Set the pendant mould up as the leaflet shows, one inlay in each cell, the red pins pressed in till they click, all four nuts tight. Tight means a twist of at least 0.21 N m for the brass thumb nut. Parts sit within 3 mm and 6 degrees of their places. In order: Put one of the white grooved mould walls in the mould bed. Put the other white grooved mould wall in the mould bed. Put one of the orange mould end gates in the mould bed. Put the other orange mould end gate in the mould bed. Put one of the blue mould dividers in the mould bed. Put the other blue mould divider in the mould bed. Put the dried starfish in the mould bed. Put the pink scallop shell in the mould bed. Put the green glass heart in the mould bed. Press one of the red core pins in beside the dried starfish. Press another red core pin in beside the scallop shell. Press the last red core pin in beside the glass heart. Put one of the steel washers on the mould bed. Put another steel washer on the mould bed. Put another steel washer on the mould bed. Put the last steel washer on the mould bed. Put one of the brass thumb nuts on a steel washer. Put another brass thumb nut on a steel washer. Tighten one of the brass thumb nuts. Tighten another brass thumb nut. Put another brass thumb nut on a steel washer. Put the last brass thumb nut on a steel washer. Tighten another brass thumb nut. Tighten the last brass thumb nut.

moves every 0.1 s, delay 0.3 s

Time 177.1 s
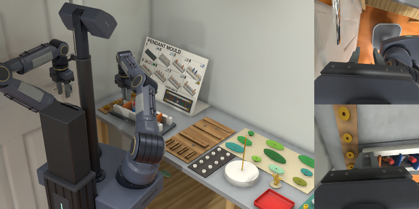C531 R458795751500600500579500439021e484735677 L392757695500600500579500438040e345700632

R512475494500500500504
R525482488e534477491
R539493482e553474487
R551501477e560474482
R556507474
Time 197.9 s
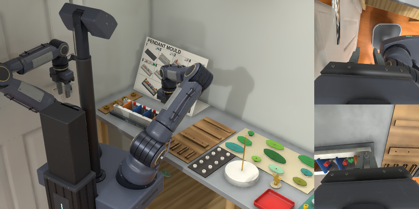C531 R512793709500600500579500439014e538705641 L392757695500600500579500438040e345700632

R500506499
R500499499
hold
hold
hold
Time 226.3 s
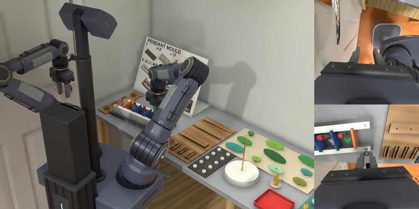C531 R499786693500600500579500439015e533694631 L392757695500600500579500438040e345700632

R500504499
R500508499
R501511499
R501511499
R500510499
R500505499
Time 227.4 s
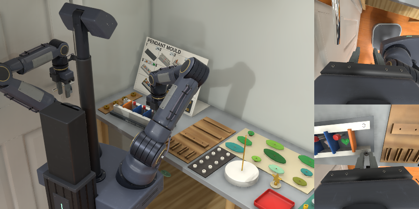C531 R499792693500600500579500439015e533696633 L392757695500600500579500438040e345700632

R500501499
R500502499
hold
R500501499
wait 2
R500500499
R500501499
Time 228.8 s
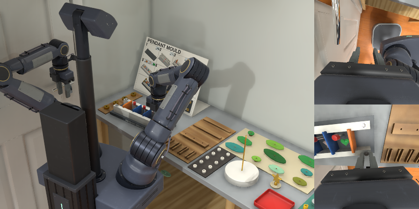C531 R499793693500600500579500439015e534696634 L392757695500600500579500438040e345700632

R500503499
hold
hold
hold
R500499499500500500510
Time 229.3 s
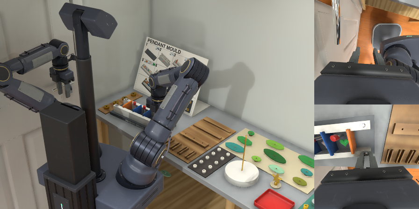C531 R499795693500600500579500439015e534697635 L392757695500600500579500438040e345700632

R500499499500500500506
hold
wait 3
R501496499 L500496499
R501491499 L500491499
R501482498 L500482498
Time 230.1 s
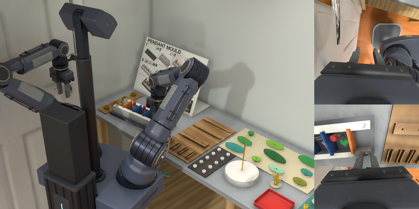C531 R499795693500600500579500439021e534697635 L392757695500600500579500438040e345700632

R502473496 L500471498
R508467488500500500519 L501465500
R516468475e503485462 L504467503
R524471463e503483450 L512480512500499500500
R530474455e497481441 L522499523500498500500
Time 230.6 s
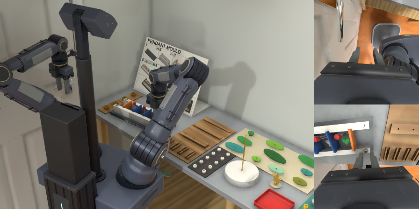C531 R500786692500600500579500439021e533692628 L392748695500600500579500438040e346699633

R533475451e489480436 L530515533500497500500
R533476450 L534524538500496500500
R534476450 L536529541501496500500
R533477450 L537531542501496500500
R533477450 L538531543501496500500
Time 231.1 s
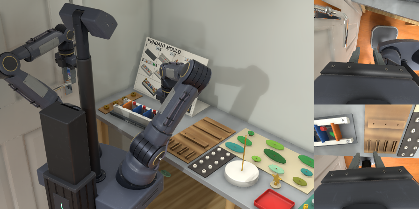C531 R514772671500600501579501439040e529682597 L403745706500600499581499441040e358687647

R532477451 L538531544501496499500
R527480459 L537531543501496499500
R519486472 L536531543501496499500
R511492484 L537531543501496499500
R504497493 L536531542501496500500
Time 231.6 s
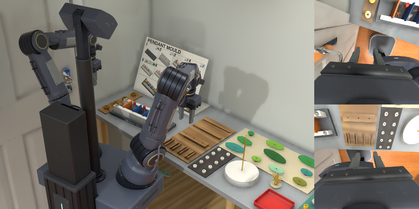C531 R532760646500600501579501439040e505677574 L422761729500600499585500447040e385677670

L537531543501496500500
L538531544501496499500
L537531543501496499500
L536530542501496499500
L537530542501496500500
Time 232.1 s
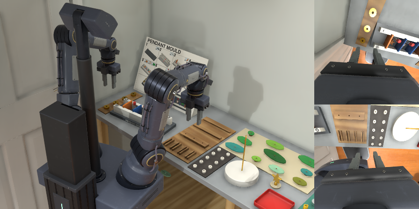C531 R536757640500600500579500439040e502677573 L442778752500600499589500453040e413685693

L536530541501496500500
L529525533501496499500
L520517524
L512509514
hold
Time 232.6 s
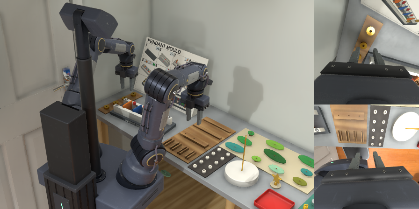C531 R536757640500600500579500439040e502677573 L462795776500600499592500460040e431705712

hold
L499499500
hold
hold
hold
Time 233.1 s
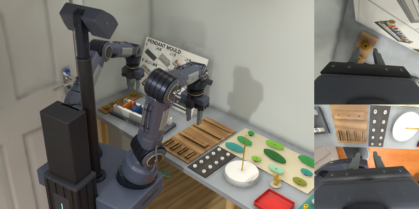C531 R536757640500600500579500439040e502677573 L465797780500600500592500461040e433710714

hold
R499500500
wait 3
L499502500
L499505500
L499510501
L499513502
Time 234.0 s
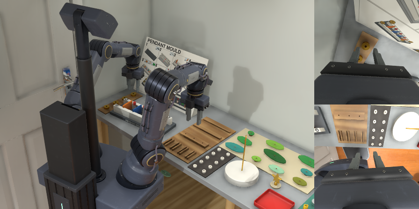C531 R536757640500600500579500439040e502677573 L465797780500600500592500461040e433710714

L499514502
L499513500
L499510499
L499505499
L500502499
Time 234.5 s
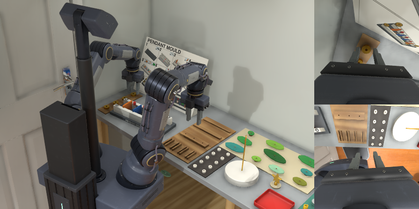C531 R536757640500600500579500439040e502677573 L465805781500600500592500461040e434713716

hold
hold
L499499499500499500478
hold
hold
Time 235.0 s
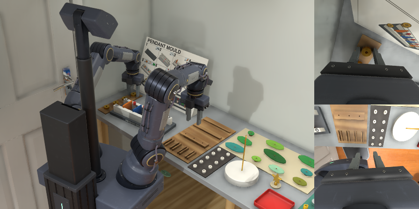C531 R536757640500600500579500439040e502677573 L465806781500600500592500461040e434714717

hold
hold
hold
hold
hold
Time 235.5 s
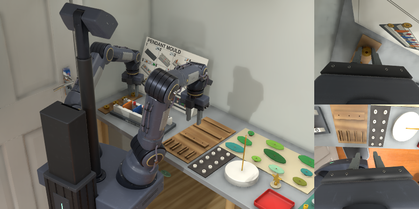C531 R536757640500600500579500439040e502677573 L465806780500600500592500462027e434714717

L501490497501501500500
L505481491
L515479475500503500500e507480482
L526482458500504500500
L533484448500505500500
L533485447500506501500
L533486446499506500500
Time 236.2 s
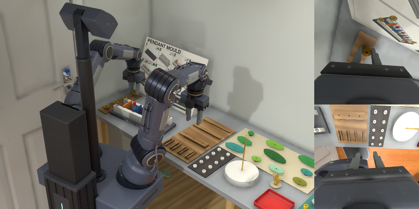C531 R536757640500600500579500439040e502677573 L470800773500600500591500459027e437705709

L533486446499506500500
L533487447500505500500
L534487446500505500500
L533486446500506500500
L533486446500506500500
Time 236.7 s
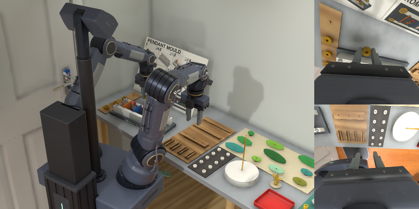C531 R536757640500600500579500439040e502677573 L488793745500600500586500450027e442695694

L532487448500506500500
L531488450499505500500
L522490463499504500500
L514493476
L506497489
